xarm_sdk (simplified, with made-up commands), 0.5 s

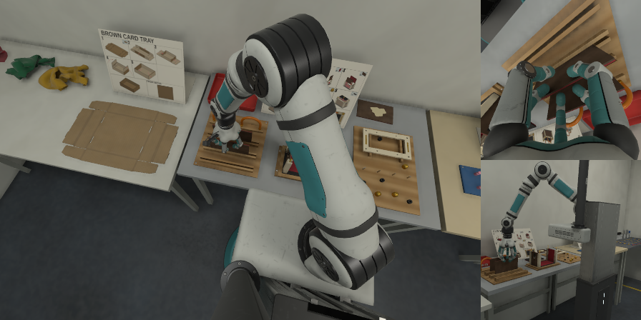R 408 355 111, 0 0 -100, 100 3 0, 43, tips 0 -30 147, 29 -9 147, 17 24 146, -17 24 147, -28 -9 146. Base. Camera -1 204 937, 38 9 -92, 24 -97 0
arm.set_servo_cartesian([408.4, 355.0, 110.7, 179.7, 0.2, 92.0])
arm.set_gripper_position(234)
arm.move_thumb(0.0, -29.8, 146.9)
arm.move_index(28.7, -9.4, 146.7)
arm.move_middle(17.4, 24.3, 146.5)
arm.move_ring(-17.5, 23.9, 146.8)
arm.move_little(-28.1, -9.3, 146.5)
base.move(0.0, 0.0, 0.0)

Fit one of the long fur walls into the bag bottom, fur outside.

arm.set_servo_cartesian([407.9, 354.4, 102.9, 179.7, 0.2, 92.0])
arm.set_gripper_position(222)
arm.move_thumb(0.0, -27.8, 146.9)
arm.move_index(26.7, -8.4, 146.7)
arm.move_middle(16.4, 23.3, 146.5)
arm.move_ring(-16.5, 21.9, 146.9)
arm.move_little(-27.1, -8.3, 146.5)
